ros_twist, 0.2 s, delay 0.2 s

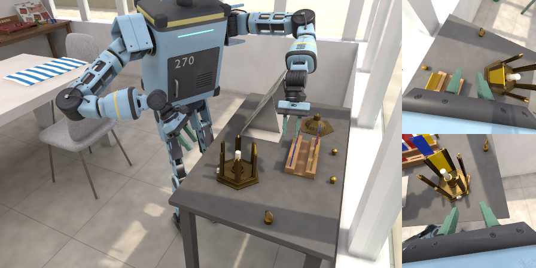R 380 -196 174, 46 36 -81, 62 -79 -1, 50. L 573 124 197, 38 -41 -83, -73 -68 0, 32. Base. Camera 1180 -611 806, -72 42 -55, 52 85 -4

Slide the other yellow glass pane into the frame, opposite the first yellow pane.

right_twist: {linear: {x: 0.000, y: 0.000, z: 0.000}, angular: {x: 0.00, y: 0.00, z: 0.00}}
right_gripper: {position: 0.050}
left_twist: {linear: {x: 0.091, y: 0.154, z: -0.097}, angular: {x: 0.01, y: 0.01, z: -0.26}}
left_gripper: {position: 0.032}
cmd_vel: {linear: {x: 0.000, y: 0.000}, angular: {z: 0.00}}
